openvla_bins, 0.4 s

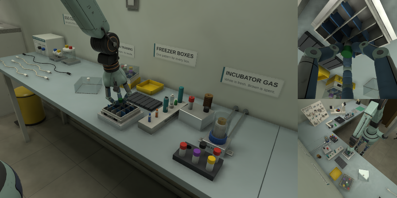R -120 3 818, 12 78 62, -95 -10 30, 17, tips 0 -17 147, 15 9 147, -14 8 146. Base. Camera 469, 4 -88 -47

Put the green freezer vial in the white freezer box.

128 128 128 128 128 128 45 128 119 131 138 134 131 120 133 131 128 128 128
